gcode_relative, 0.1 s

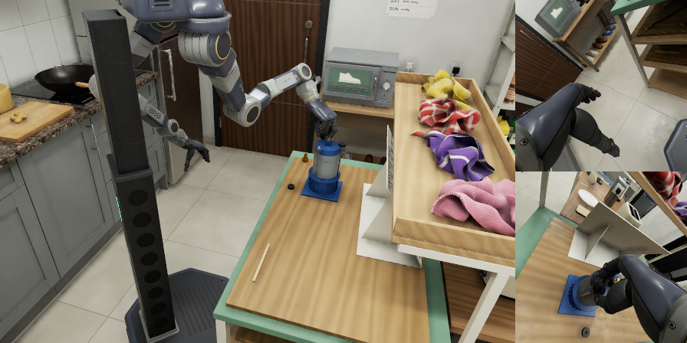R 575 -79 1028, 0 -1 -100, 47 -88 1, 17, tips 10 31 123, 26 61 125, 6 64 125, -10 42 56, -22 42 51. L 191 290 797, 0 0 -100, -96 -29 0, 96, tips 15 12 123, 21 -106 124, 4 -106 125, -13 -107 122, -28 -104 102. Base. Camera -230 -1092 1655, 39 75 -53, 89 -45 2

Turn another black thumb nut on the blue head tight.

T1 G91 G1 X0.0 Y0.0 Z0.0 A0.0 B0.0 C0.0 S1.8
T1 M100 (thumb) 1.6 -0.1 -0.9
